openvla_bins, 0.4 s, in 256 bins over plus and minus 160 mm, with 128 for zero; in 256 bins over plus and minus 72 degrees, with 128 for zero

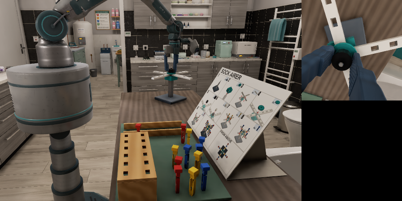R 143 -191 1290, 1 95 32, 98 -7 20, 34. Base. Camera 413, -1 -95 -31

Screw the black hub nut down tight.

126 131 119 128 201 152 0 128 128 128
